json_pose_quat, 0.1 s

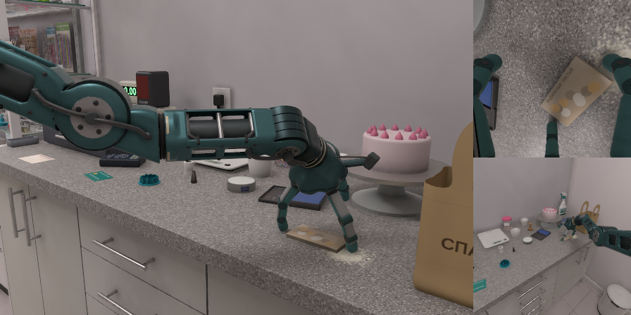R 759 107 30, 29 24 -93, -71 -60 -37, 142, tips 0 -79 152, 69 40 152, -69 40 152. Camera 467 -578 332, 17 95 -24, 98 -18 0
{"arm": {"position": [0.759, 0.107, 0.030], "rotation": [0.172, -0.890, 0.414, -0.080], "gripper": 0.142, "thumb": [0.000, -0.079, 0.152], "index": [0.069, 0.040, 0.152], "middle": [-0.069, 0.040, 0.152]}}

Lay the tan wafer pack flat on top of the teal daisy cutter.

{"arm": {"position": [0.759, 0.107, 0.026], "rotation": [0.172, -0.890, 0.414, -0.081], "gripper": 0.139, "thumb": [0.000, -0.078, 0.153], "index": [0.066, 0.039, 0.153], "middle": [-0.066, 0.038, 0.153]}}
